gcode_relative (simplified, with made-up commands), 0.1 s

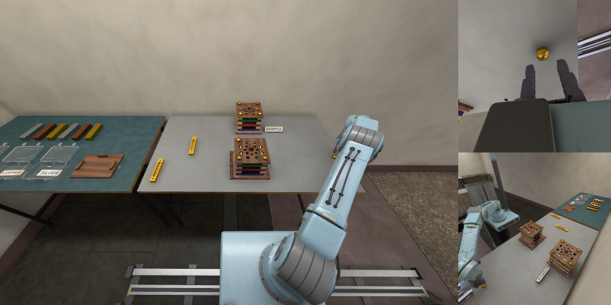R 606 -432 59, 0 1 -100, -20 -98 -1, 33. Base. Camera 18 184 713, 66 0 -75, 0 -100 0

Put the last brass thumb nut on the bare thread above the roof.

G91 G1 X-1.0 Y0.3 Z-8.8
